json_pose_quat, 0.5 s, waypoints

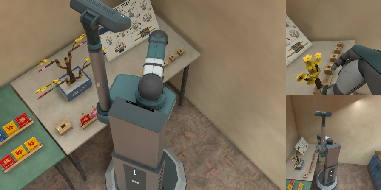R 421 134 86, 39 66 -64, 86 -51 0, 28, tips 15 17 125, 15 77 125, 6 43 74. Base. Camera -775 -310 2172, 44 19 -88, 38 -93 -1
{"arm": {"position": [0.421, 0.134, 0.086], "rotation": [0.209, -0.787, -0.450, -0.367], "gripper": 0.028, "thumb": [0.015, 0.017, 0.125], "index": [0.015, 0.077, 0.125], "middle": [0.006, 0.043, 0.074]}, "base": [0.000, 0.000, 0.000]}

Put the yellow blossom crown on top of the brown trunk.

{"arm": {"position": [0.434, 0.155, 0.067], "rotation": [0.215, -0.779, -0.464, -0.363], "gripper": 0.018, "thumb": [0.015, 0.022, 0.125], "index": [0.015, 0.070, 0.125], "middle": [0.006, 0.043, 0.075]}}
